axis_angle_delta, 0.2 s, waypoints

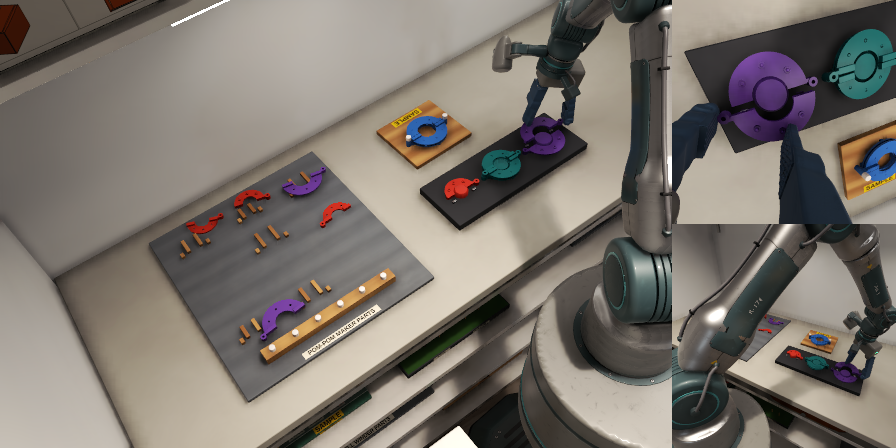R 499 -290 58, 12 18 -98, 57 79 22, 70. Base. Camera -142 602 1074, 54 -30 -78, -60 -79 -11

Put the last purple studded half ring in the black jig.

position: -0.1 0.0 -0.4; rotation: 0.12 0.14 0.98 0.5; gripper: 6.6
base: 0.0 0.0 0.0
